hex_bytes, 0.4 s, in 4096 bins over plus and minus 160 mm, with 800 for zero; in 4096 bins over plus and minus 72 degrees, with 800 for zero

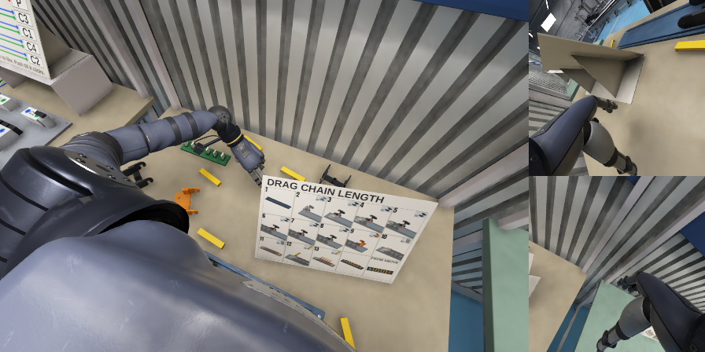R 582 336 19, 0 100 0, 55 0 84, 96, tips 15 -12 123, 21 106 124, 4 106 125, -13 107 122, -28 104 102. L -42 672 414, 17 98 13, -65 1 76, 96, tips 15 12 123, 24 -105 125, 6 -106 126, -10 -40 66, -22 -39 60. Base. Camera 758, 0 86 51, 100 0 0

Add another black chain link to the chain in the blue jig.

80080080080080080000080080080080080080080080080080080080080080080033F70C8F97A67C469E000800800800800800800800800800800800800800800800800800800
